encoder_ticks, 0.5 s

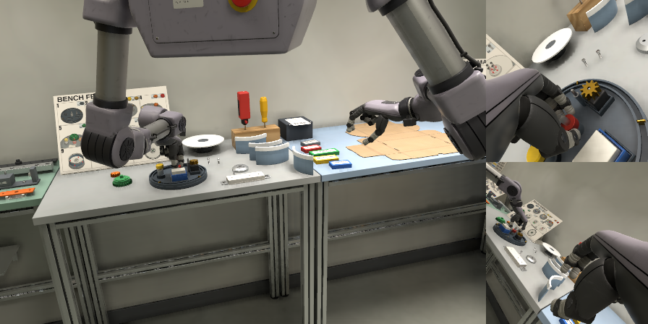R joints -7 34 109 96 -59 -66, 430 -220 177, 25 51 -83, 37 74 56, 40, tips 15 19 124, 23 74 126, 5 75 125, -11 40 66, -27 38 60. L joints -8 14 98 6 -51 15, 449 362 46, 4 -3 -100, -98 -17 -4, 20, tips 16 -30 123, 22 -66 125, 5 -64 124, -12 -43 56, -28 -40 51. Torso joints 623. Base. Camera -702 -228 503, 90 28 -34, 28 -96 -6
1970,2439,3293,3143,1375,1292,40,15,19,124,23,74,126,5,75,125,-11,40,66,-27,38,60,1959,2203,3158,2116,1467,2218,20,16,-30,123,22,-66,125,5,-64,124,-12,-43,56,-28,-40,51,623,0,0,2048

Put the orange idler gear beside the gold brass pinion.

1970,2438,3292,3143,1375,1292,41,15,19,125,23,74,126,5,75,125,-11,40,66,-27,37,60,1956,2210,3187,2118,1442,2224,32,15,-23,124,23,-71,125,5,-71,125,-12,-40,65,-28,-38,58,623,0,0,2048
